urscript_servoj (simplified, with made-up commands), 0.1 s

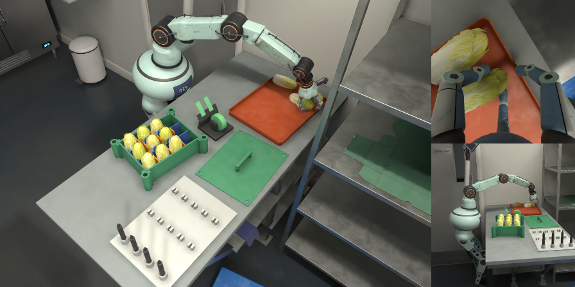R joints -13 60 48 16 49 69, 701 232 42, 22 30 -93, 43 -88 -18, 53, tips 0 -35 146, 28 17 146, -31 18 146. Torso joints 281. Base. Camera 1125 -1049 1152, -42 53 -74, 78 63 1
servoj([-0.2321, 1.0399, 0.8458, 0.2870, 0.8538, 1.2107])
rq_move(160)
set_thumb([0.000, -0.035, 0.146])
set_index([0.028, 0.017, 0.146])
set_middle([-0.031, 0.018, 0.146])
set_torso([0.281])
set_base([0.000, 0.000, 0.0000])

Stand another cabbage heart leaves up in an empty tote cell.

servoj([-0.2613, 1.0260, 0.8087, 0.1579, 0.9407, 1.3158])
rq_move(188)
set_thumb([0.000, -0.032, 0.146])
set_index([0.027, 0.015, 0.145])
set_middle([-0.028, 0.013, 0.145])
set_base([0.000, 0.000, 0.0001])
